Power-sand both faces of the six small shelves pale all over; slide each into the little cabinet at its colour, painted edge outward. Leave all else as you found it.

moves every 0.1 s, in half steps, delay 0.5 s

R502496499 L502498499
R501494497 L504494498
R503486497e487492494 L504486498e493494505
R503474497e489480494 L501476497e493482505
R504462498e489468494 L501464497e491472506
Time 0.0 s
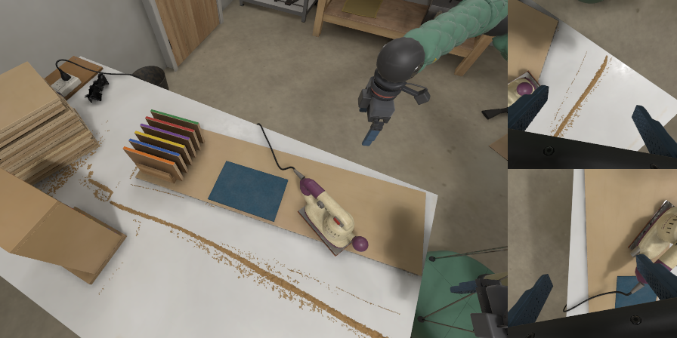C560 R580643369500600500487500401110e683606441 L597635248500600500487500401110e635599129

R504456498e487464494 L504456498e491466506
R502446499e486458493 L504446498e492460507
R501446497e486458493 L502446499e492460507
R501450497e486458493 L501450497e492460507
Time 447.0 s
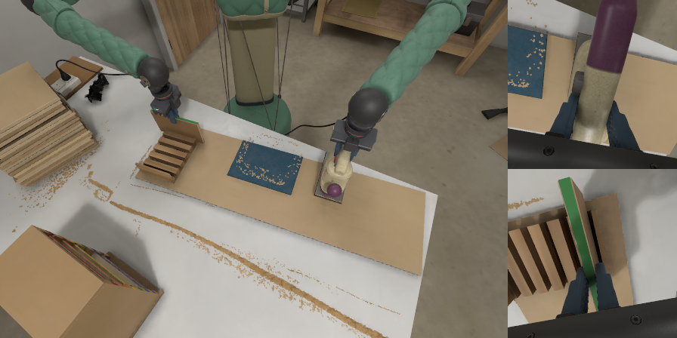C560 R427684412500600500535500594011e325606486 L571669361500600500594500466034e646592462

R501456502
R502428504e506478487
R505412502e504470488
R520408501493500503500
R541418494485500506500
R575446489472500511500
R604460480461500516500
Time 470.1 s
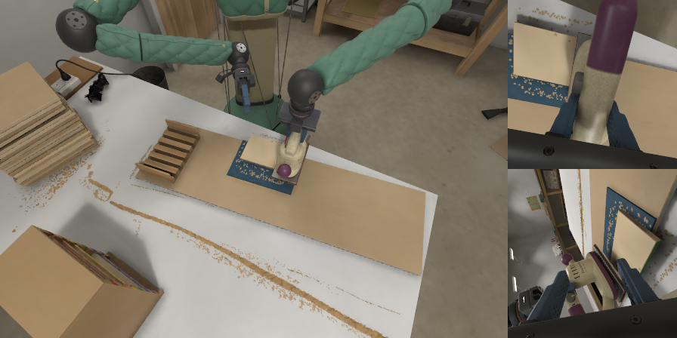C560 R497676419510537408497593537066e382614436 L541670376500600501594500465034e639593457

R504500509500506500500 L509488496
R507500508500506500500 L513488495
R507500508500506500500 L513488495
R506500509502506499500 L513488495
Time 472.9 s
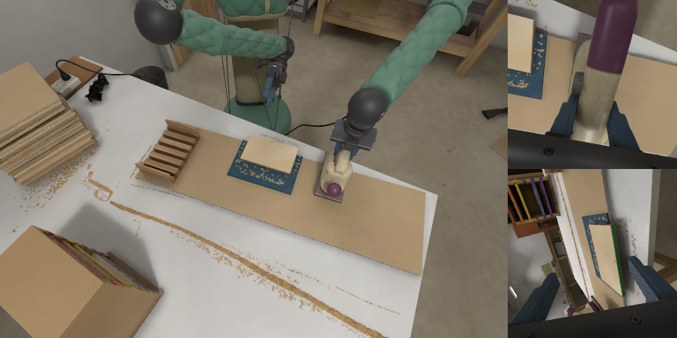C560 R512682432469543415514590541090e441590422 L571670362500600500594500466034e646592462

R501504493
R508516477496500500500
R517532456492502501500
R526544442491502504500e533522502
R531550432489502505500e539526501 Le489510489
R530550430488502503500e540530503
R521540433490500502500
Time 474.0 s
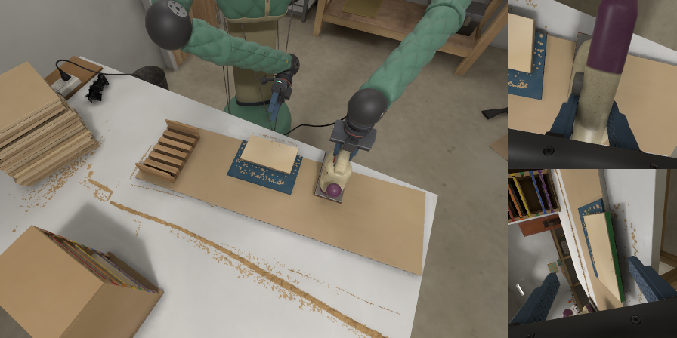C560 R518692419467537413513593534090e447595422 L571670362500600501594500466034e646593462

R482500460e487496499 Le488514492
R486496471 L499484503
R490496485500500500468
R495500498
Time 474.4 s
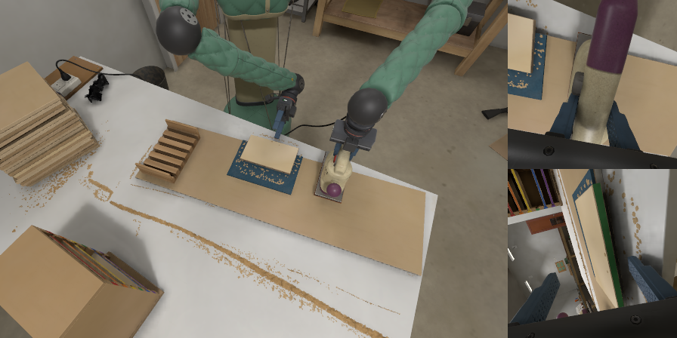C560 R520700403465531411512595529090e450598422 L571670362500600500594500466034e646592462

R498494501500500500460
R499492503500500500460
R497492503500500500460
R497492503498500501460
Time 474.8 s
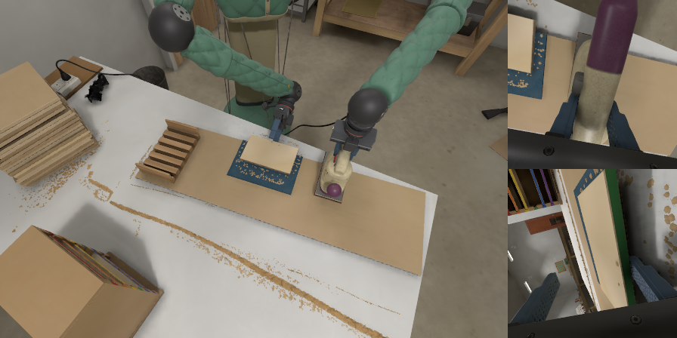C560 R518700396466531411512595529090e447596422 L571669362500600500594500466034e647593462

R497494503498500501479
R499496503
hold
hold
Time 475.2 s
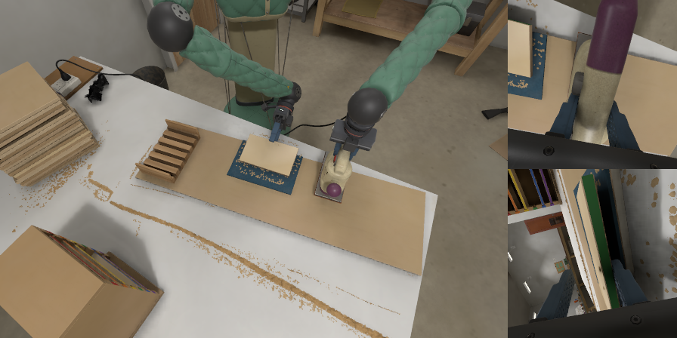C560 R517700395466532412512595529042e447595422 L571670362500600500594500466034e647593462

hold
hold
hold
R497494503
R497492503
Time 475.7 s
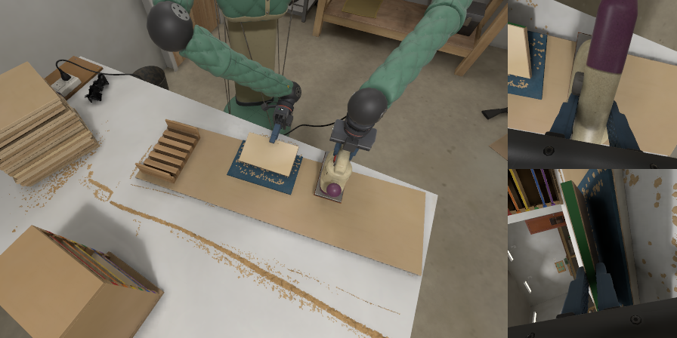C560 R517699395466531411511595529011e447595422 L571670362500600500594500466034e647593462

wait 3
R500474504502496506500
R501448508507492517500
R499430509512486534500
R499426509516480550500e535408507
R500432506522476565500e553398513
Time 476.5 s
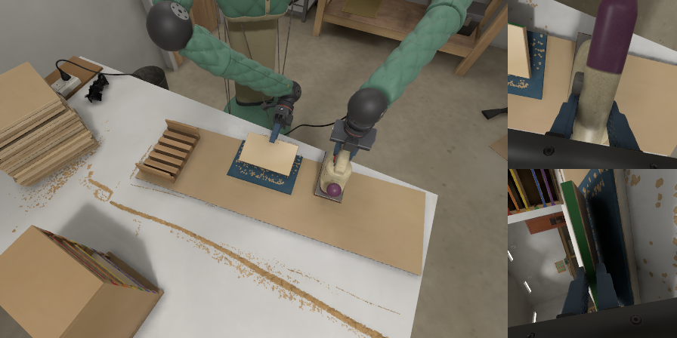C560 R517699395466531411511595529011e447595422 L571670362500600500594500466034e647593462

R502440504526474576500e562400520
R497448503529472583500e565406528
R496448502529470583500e565408532
R498454501529470583500e552428528
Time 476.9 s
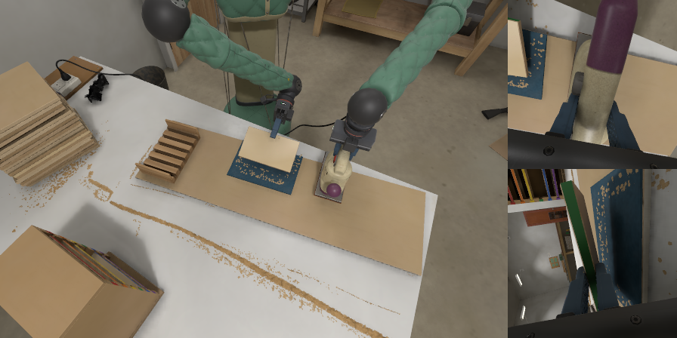C560 R517689397467532411492593536011e449580423 L571670362500600500594500466034e647592463

R497464503529472583500e523466514
R497478503528472586500e506496504
R496488502528470586500e504506500
R497506503530470585500e509520494
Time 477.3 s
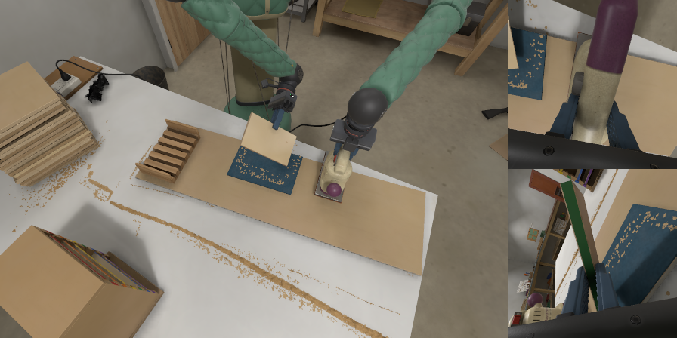C560 R518677397468532411437563545011e462556429 L571670362500600500594500466034e646592462

R500516504529470583500e507532491
R500532504528470586500e509550485
R500544504528470586500e508562484
R500552504530470585500e508568484
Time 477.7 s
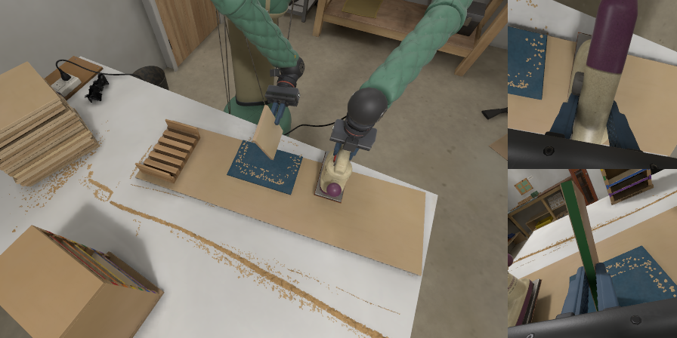C560 R518671397468531411407504535011e465550431 L571670362500600500594500466034e646593462

R499556507529472583500e507570484
R498554505528472579500e494580481
R500550504525474572500e491578482
R498548505519482553500e492572486
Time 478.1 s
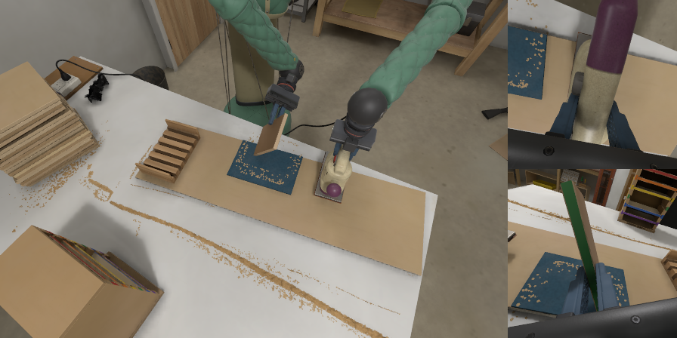C560 R518677397468531411419442509011e466557429 L571670362500600500594500466034e646592462

R499544507511488532500e506558493
R500532504504494516500
R499524503502498506512
R498510501
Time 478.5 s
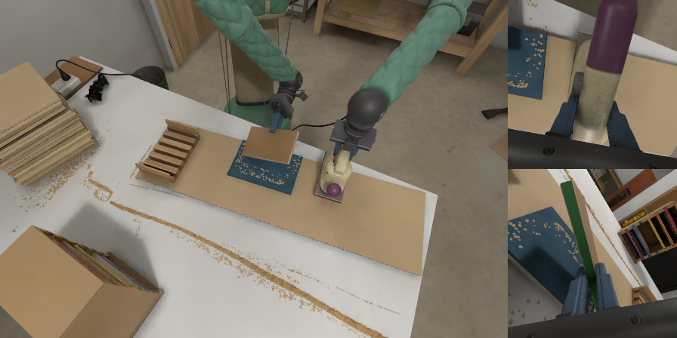C560 R518689397468531411467408480011e465570426 L571670362500600500594500466034e646592462

R496502500500500500540
R496498500499500498530e492520497
R497498499499500498539e483526494
R497498499e488524496
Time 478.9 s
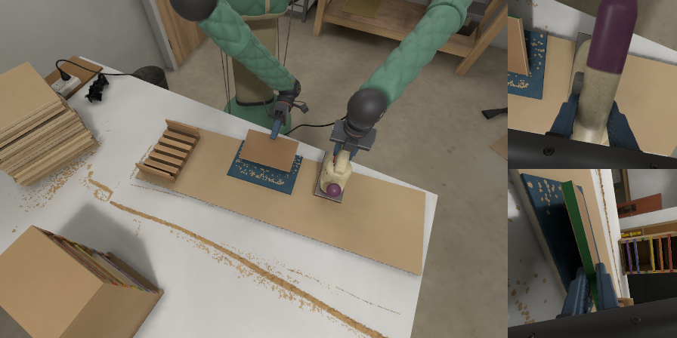C560 R518698398468531411489405471011e467578425 L571670362500600500594500466034e646592462

R497496499498500501515e497516499
R500494506
R506492519
R515490542
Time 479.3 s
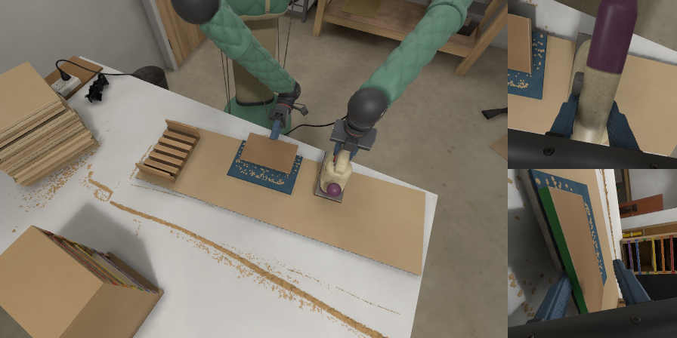C560 R518700397468532411489405470064e464580425 L571670362500600500594500466034e646592462

R526486559502500499500
R543478564504500498500
R556470564506500498500
R563464561506500498500
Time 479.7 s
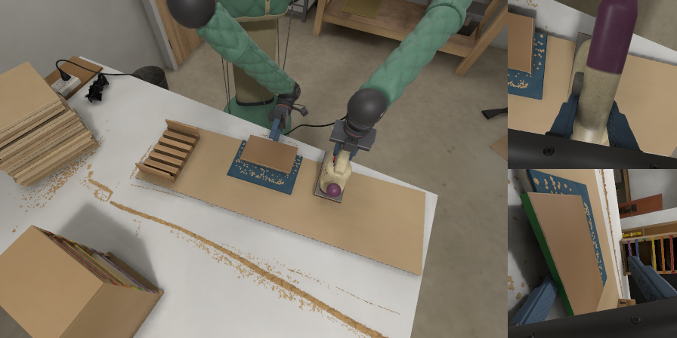C560 R518700398468531411489405471090e465581425 L571670362500600500594500466034e647593462

R564462556506502498500
R553468545506502498500
R540476535
R521486520
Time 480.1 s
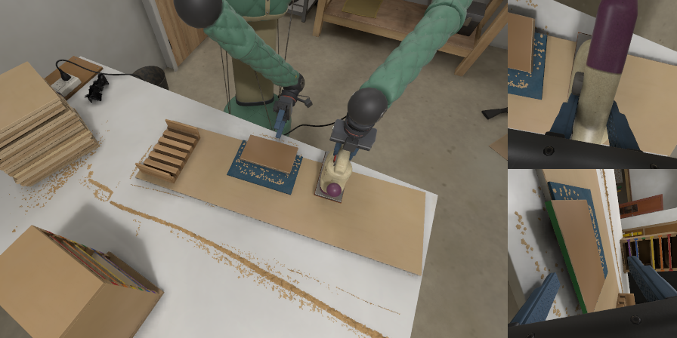C560 R526696409468533411489406469090e471581426 L571670362500600500594500466034e646593462

R508492510
hold
hold
R491494499500494500496 L492486507
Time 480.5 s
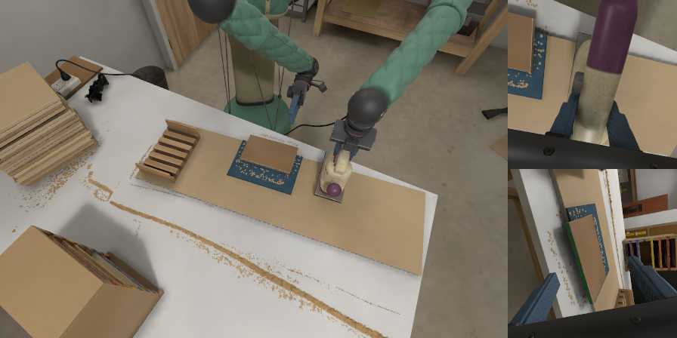C560 R538690420468537413487407465090e478579428 L571670362500600500594500466034e646593462

R480490493499488498480 L482486514
R452480476497472499500 L464486523
R425470459496458500478 L447486530
R412464454493450499500 L436488534500500500500e475504482
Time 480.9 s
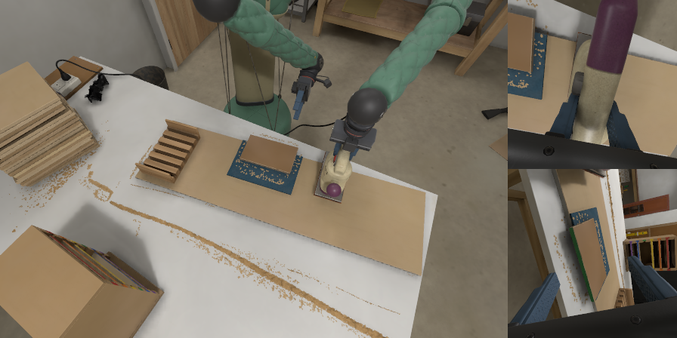C560 R541689421468537413487407465090e479579428 L571670362500600500594500466034e646593462

R411466456493450499500 L431488539e475504480
R421468461496452500480e370454492 L436488539e475506480
R438472465496458502500e328500486 L445488535e475506482
R446478468496464500500e313528492 L450490531e475506482
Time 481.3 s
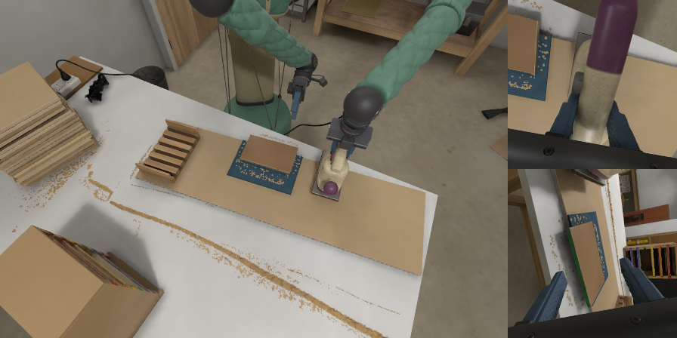C560 R534686417482536409492407465059e469568427 L566670365500600500594500466034e645593461

R449480469496464500486e310534506 L450490531e475508480
R460478460495458498500e312530520 L446488533e472506479
R473474448494450496500e323526533 L441488537e469506478
R487476442493444494493e341530539 L440492539e467510477
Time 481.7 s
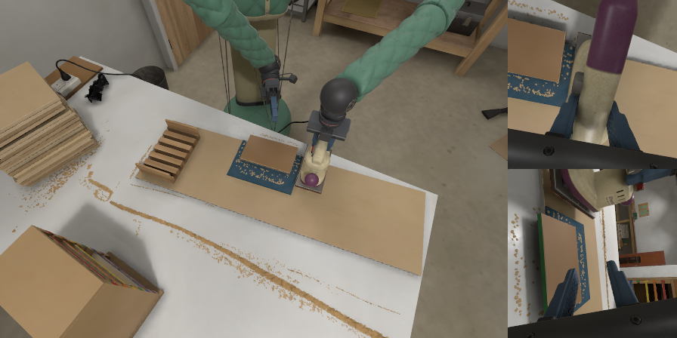C560 R517680408515533407504405468028e443557426 L552670373500600500594500466034e642592459

R509476432493440494500e351560541 L447498534e465512477
R524482426494440496495e363596540 L457508528e468516479
R531486433494448496500e397616533 L474516515e474520483
R538490444497462497500e435620520 L486520508e477520486
